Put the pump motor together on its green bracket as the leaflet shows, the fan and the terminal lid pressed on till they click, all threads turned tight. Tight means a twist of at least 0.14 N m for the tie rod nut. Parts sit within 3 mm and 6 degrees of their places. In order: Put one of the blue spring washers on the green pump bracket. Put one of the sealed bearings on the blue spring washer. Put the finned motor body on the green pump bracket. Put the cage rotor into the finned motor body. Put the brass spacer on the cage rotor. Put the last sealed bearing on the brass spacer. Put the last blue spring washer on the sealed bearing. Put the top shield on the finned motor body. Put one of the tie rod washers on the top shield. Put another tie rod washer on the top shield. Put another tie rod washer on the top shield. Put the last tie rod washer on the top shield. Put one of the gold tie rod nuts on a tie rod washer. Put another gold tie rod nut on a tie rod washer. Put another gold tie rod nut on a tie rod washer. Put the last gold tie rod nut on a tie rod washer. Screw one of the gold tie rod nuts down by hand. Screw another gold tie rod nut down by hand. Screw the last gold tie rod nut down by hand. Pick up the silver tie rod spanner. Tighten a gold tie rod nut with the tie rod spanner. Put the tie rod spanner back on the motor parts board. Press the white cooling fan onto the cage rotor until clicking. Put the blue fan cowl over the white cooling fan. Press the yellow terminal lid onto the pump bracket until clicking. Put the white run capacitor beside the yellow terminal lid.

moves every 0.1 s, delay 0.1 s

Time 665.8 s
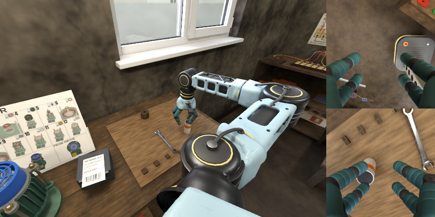C536 R525615382499600499400499490036t518474631i519526631m481526631r481474631e574553325 L402584162500600500540500591056t519536631i519464631m481463631r481536631e448562111 E434536

hold
hold
R502499501
hold
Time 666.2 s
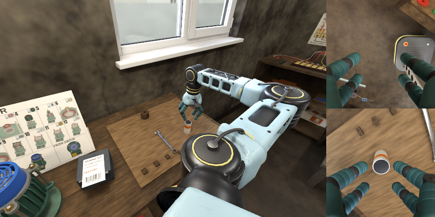C536 R532612388500600500401500490036t518474631i519526631m481526631r481474631e575553324 L402584162500600500540500591056t519536631i519464631m481463631r481536631e448562111 E434536

R500499500500500500500
hold
R500501500
R499511500
R499521501
R499530501
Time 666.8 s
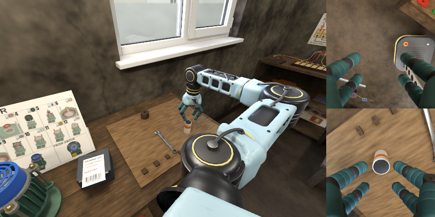C536 R532614388500600500401500490036t518474631i519526631m481526631r481474631e574553325 L402584162500600500540500591056t519536631i519464631m481463631r481536631e448562111 E434536

R499532501
R500527500
R500520499
R500511499
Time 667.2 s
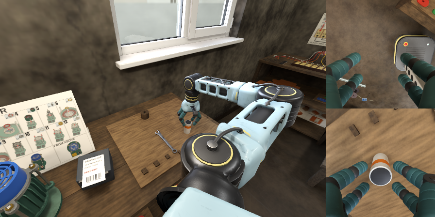C536 R532623388500600500401500490036t518474631i519526631m481526631r481474631e573554326 L402584162500600500540500591056t519536631i519464631m481463631r481536631e448562111 E434536

hold
hold
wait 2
Rt500505500i500495500m500495500r500505500
hold
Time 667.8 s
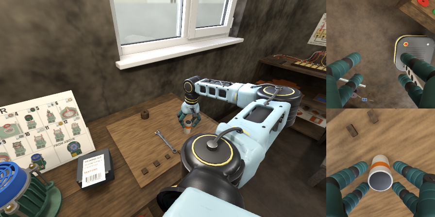C536 R532626388500600500401500490036t518474631i519526631m481526631r481474631e573554326 L402584162500600500540500591056t519536631i519464631m481463631r481536631e448562111 E434536

Rt500505500i500495500m500495500r500505500
Rt500505500i500495500m500495500r500505500
Rt500505500i500495500m500495500r500505500
Rt500505500i500495500m500495500r500505500
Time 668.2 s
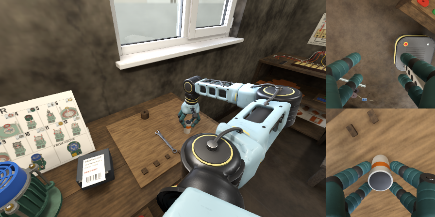C536 R532626388500600500401500490024t518480631i519520631m481520631r481480631e573554326 L402584162500600500540500591056t519536631i519464631m481463631r481536631e448562111 E434536

Rt500505500i500495500m500495500r500505500
Rt500505500i500495500m500495500r500505500
Rt500499500i500500499m500499500r500505500
Rt500503499i500494498m500494498r500505498
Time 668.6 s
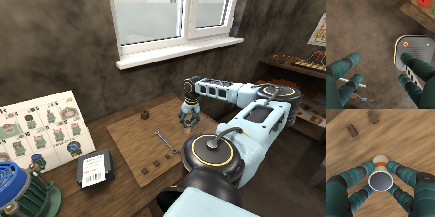C536 R532626388500600500401500490015t519485631i519516632m481516632r481485631e573554326 L402584162500600500540500591056t519536631i519464631m481463631r481536631e448562111 E434536

Rt500508497i500487495m500487495r500512495
Rt500510496i500485494m500485494r500513494
hold
Rm500488495
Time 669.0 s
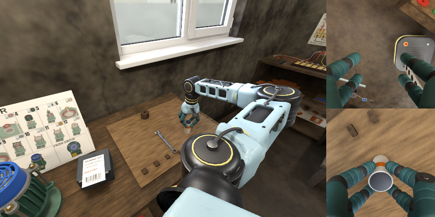C536 R532626388500600500401500490012t519486631i519514631m481513631r481487631e573554326 L402584162500600500540500591056t519536631i519464631m481463631r481536631e448562111 E434536

hold
hold
E507501
E527505
E558511
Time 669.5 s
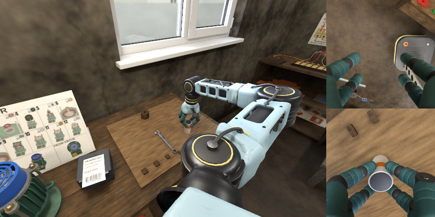C536 R532626388500600500401500490011t519487630i519514631m481513631r481487631e573554326 L402584162500600500541500591056t519536631i519464631m481463631r481536631e448562111 E434536

E591517
E619522
E638525
E646527
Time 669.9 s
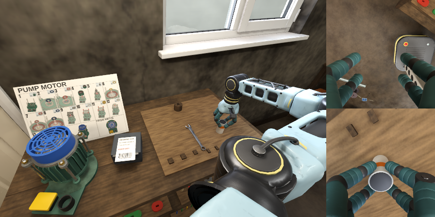C539 R572625375500600500401500516011t519487630i519514631m481513631r481487631e596553304 L388583190500600500563500578056t519536631i519464631m481463631r481536631e419561129 E449539

E641526
E625523
E598518
E563512
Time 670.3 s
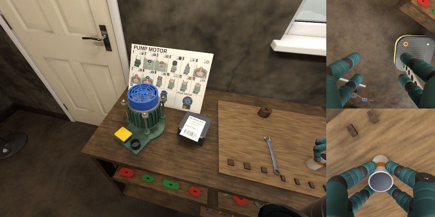C546 R644622307500600500429500570011t519487630i519514631m481513631r481487631e622551236 L387580263500600500596500527056t519536631i519464631m481463631r481536631e377559195 E485546

hold
hold
hold
hold
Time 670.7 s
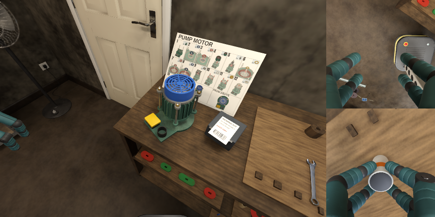C549 R660621265500600500451500587011t519487630i519514631m481513631r481487631e619550202 L400579294500600500600500499056t519536631i519464631m481463631r481536631e372558231 E501549

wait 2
R499495500
R497491501
R489487505500499500500
R479486510
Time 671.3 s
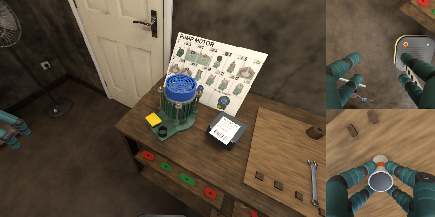C549 R660620264500600500451500587011t519487630i519514631m481513631r481487631e619549201 L401579294500600500600500499056t519536631i519464631m481463631r481536631e372558231 E501549

R466484517e499501498
R456483523t499508497i501486494m501485493r501514494
R447482528t499509496i501484493m501483492r501516493
R442481531500499500500t499511495i501482492m501482491r501517491
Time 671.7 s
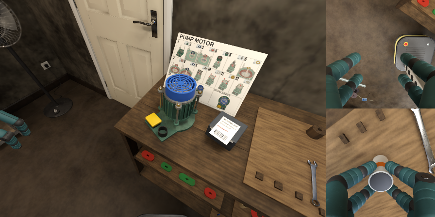C549 R653616268500600500450500587011t519487630i519514631m481513631r481487631e619549201 L401579294500600500600500499056t519536631i519464631m481463631r481536631e372558231 E501549

R438480533m501482492r501517492
R437480534500498501500m501482492r501517492
R436480533i501483492r501517492e511503523
R436480533e513506530
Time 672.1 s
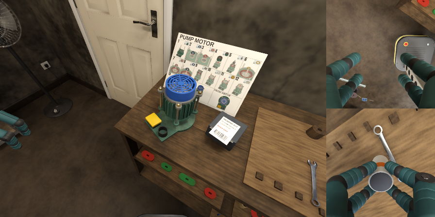C549 R632610279501600500450501586010t519487630i519514630m481513630r481488630e621548204 L401580294500600500600500499056t519536631i519464631m481463631r481536631e372558231 E501549

R436480533
R436480533500499501500
R436480533
R436480532
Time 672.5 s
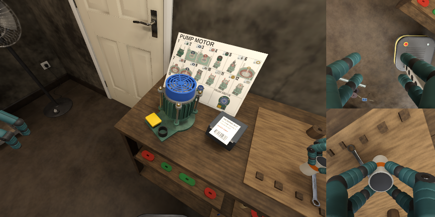C549 R612603290500600500449500586010t519487630i519514630m481513630r481488630e625550215 L401579294500600500600500499056t519536631i519464631m481463631r481536631e372558231 E501549

R435480532501499501500
R435480530501499501500
R434480528501498501500
R433480526
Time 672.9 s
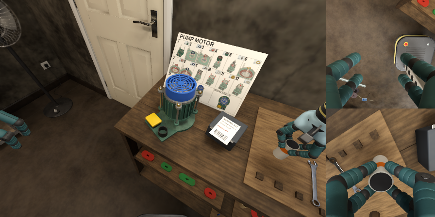C549 R592597300501600500448500585010t519487630i519514630m481513630r481488630e628551233 L401579294500600500600500499056t519536631i519464631m481463631r481536631e372558231 E501549

R432479524
R432479523e479497571 Le500500501
R432480522500499501500e472493570
R432480522
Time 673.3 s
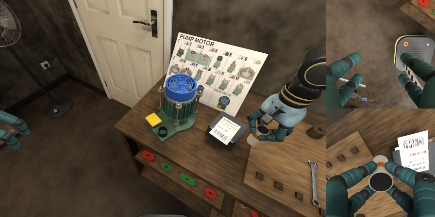C549 R571591308500600500447500585010t519487630i519514630m481513630r481488630e624551256 L401579294500600500600500499056t519536631i519464631m481463631r481536631e372558231 E501549

R432480522500498500500
R432480522
R432480522
R432480522501499501500e447481548
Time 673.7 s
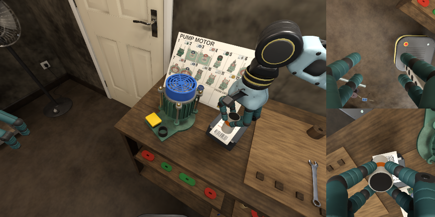C549 R550584316501600499446501584010t519487630i519514630m481513630r481488630e612548277 L401579294500600500600500499056t519536631i519464631m481463631r481536631e373558231 E501549

R432480521e444475541
R432481521501499501500e442475535
R435486521e441481530
R439494520502499501500
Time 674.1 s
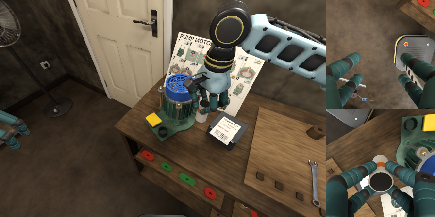C549 R528578323501600499445501583010t519487630i519514630m481513630r481488630e595542291 L401579294500600500600500499056t519536631i519464631m481463631r481536631e373558231 E501549

R447509518502499501500t499510496i501483492m501482491r501517492
R454524515
R463542513501499501500
R469554511
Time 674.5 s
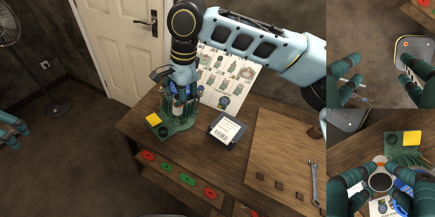C549 R512578328501600499444501583010t519487630i519514630m481513630r481488630e578540298 L401579294500600500600500499056t519536631i519464631m481463631r481536631e373558231 E501549

R477561508
R483562506
R491556503
R496546501
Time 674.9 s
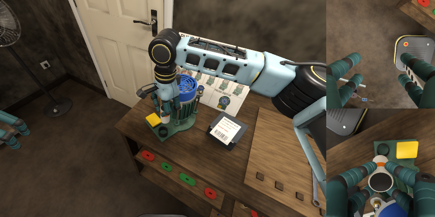C549 R501597332501600499444501583010t519487630i519513630m481513630r481488630e570548301 L401579294500600500600500499056t519536631i519464631m481463631r481536631e373558231 E501549

R500530500
hold
hold
R501502499
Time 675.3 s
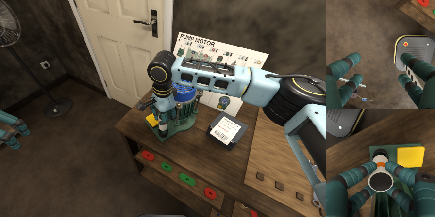C549 R499609332500600500444500583010t519487630i519513630m481513630r481488630e570554301 L401579294500600500600500499056t519536631i519464631m481463631r481536631e373558231 E501549

hold
Ri501483492m501482491r501517492
Ri501483492m501482491r501517492
Ri501483492m501482491r501517492
R502499499i501483492m501482491r501517492
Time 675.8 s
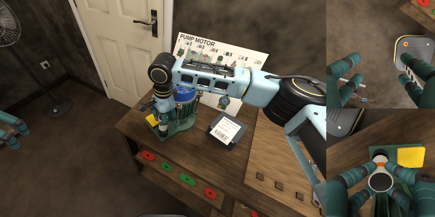C549 R499609332500600500444500583010t519487630i519513630m481513630r481488630e570554301 L401579294500600500600500499056t519536631i519464631m481463631r481536631e373558231 E501549

Ri501483492m501482491r501517492
R502499498i501483492m501482491r501517492
Ri501483492m501482491r501517492
Ri501483492m501482491r501517492
Ri501483492m501482491r501517492
Ri501483492m501482491r501517492
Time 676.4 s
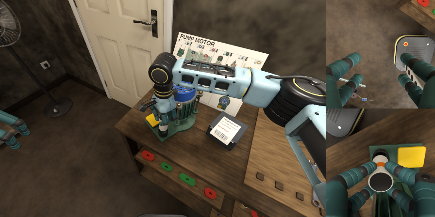C549 R500609332500600500444500583010t519487630i519513630m481513630r481488630e570554301 L401579294500600500600500499056t519536631i519464631m481463631r481536631e373558231 E501549

Ri501483492m501482491r501517492
R501502500i501483492m501482491r501517492
R501506500i501483492m501482491r501517492
R501510500i501483492m501482491r501517492
R501513500i501483492m501482491r501517492
R501515500i501483492m501482491r501517492
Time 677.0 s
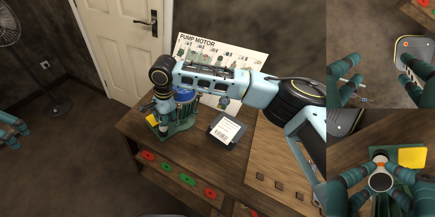C549 R500611332500600500444500583010t519487630i519513630m481513630r481488630e570555301 L401579294500600500600500499056t519536631i519464631m481463631r481536631e373558231 E501549

R501516500i501483492m501482491r501517492
R501517499i501483492m501482491r501517492
R501516499i501483492m501482491r501517492
R501514499i501483492m501482491r501517492
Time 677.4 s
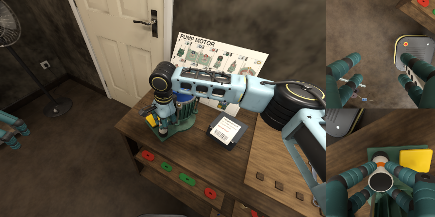C549 R500617333500600500444500583010t519487630i519513630m481513630r481488630e570557301 L401579294500600500600500499056t519536631i519464631m481463631r481536631e373558231 E501549

R501512499i501483492m501482491r501517492
R501509499i501483492m501482491r501517492
Ri501483493m501482491r501517492
Ri501483493m501482491r501517492
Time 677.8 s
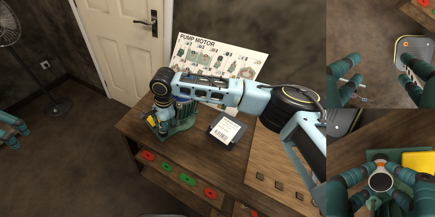C549 R500621333500600500444500583010t519487630i519513630m481513630r481488630e570559301 L401579294500600500600500499056t519536631i519464631m481463631r481536631e373558231 E501549

Ri501483492m501482491r501517492
Ri501483492m501482491r501517492
Ri501483492m501482491r501517492
Ri501483493m501482491r501517492
Ri501483493m501482491r501517492
Rt500505498i501491497m501491496r501509496
Rt500499500i500500499m500499500r500499500
Rt500498500i500502500m500502500r500498500
Rt500496500i500504500m500504500r500497500
Rt500491500i500510500m500511500r500490500
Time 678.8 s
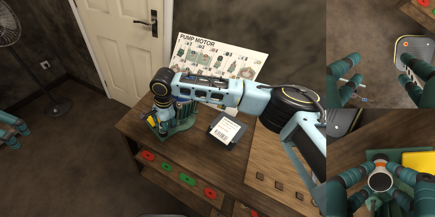C549 R500621333500600500444500583014t519485630i519515630m481514631r481485630e570560301 L401579294500600500600500499056t519536631i519464631m481463631r481536631e373558231 E501549

Rt499489500i500511500m500512500r500488500
R501500499t499492500
Rt500497501i500503501m500503501r500496501
Rt500500501r500500501
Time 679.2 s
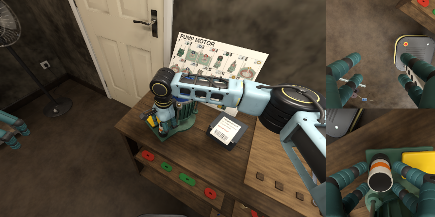C549 R500621333500600500444500583035t518474630i519525630m481525631r481474631e570560301 L401579294500600500600500499056t519536631i519464631m481463631r481536631e373558231 E501549

hold
Rr500501500
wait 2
R501488499
R500476498
R497461494
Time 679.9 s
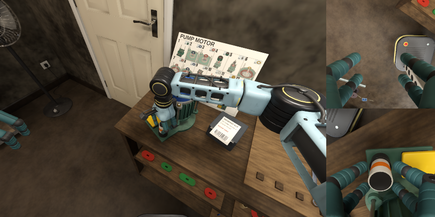C549 R500620333500600500444500583035t518475631i519525631m481525632r481475631e570560301 L401579294500600500600500499056t519536631i519464631m481463631r481536631e373558231 E501549

R493452488e497476502
R489447482
R486447477
R485451475
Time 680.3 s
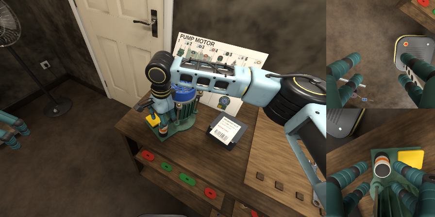C549 R497605329500600500444499583035t518475631i519525631m481525632r481475631e569553301 L401579294500600500600500499056t519536631i519464631m481463631r481536631e373558231 E501549

R486457477
R490471483
R495484491
hold
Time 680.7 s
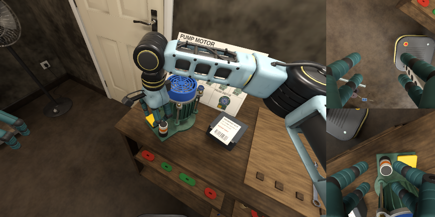C549 R493592323500600501444499583035t518475631i519525631m481525632r481475631e567547302 L401579294500600500600500499056t519536631i519464631m481463631r481536631e373558231 E501549

hold
hold
hold
hold
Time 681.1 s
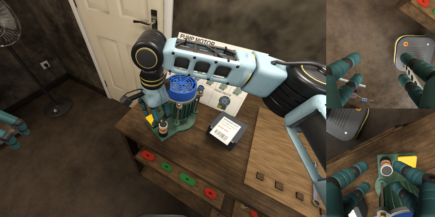C549 R493592322500600500444500583035t518475631i519525631m481525632r481475631e566546302 L401579294500600500600500499056t519536631i519464631m481463631r481536631e373558231 E501549

hold
hold
hold
hold
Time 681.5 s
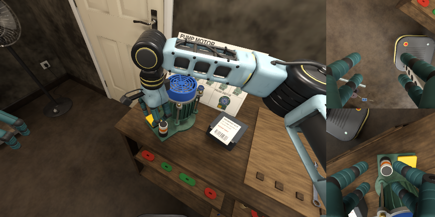C549 R493592322500600500444500583035t518475631i519525631m481525632r481475631e566546302 L401579294500600500600500499056t519536631i519464631m481463631r481536631e373558231 E501549

done
